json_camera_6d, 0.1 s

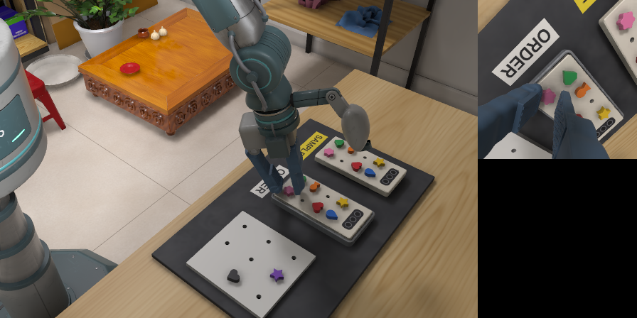R 95 43 851, 26 74 62, 95 -8 -30, 20. Camera 660, 0 -73 -68
{"arm": {"position": [0.095, 0.043, 0.851], "rotation": [0.166, -0.667, 0.726, 0.952, -0.085, -0.296], "gripper": 0.020}}

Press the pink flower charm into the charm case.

{"arm": {"position": [0.092, 0.026, 0.835], "rotation": [0.166, -0.667, 0.726, 0.952, -0.084, -0.295], "gripper": 0.020}}
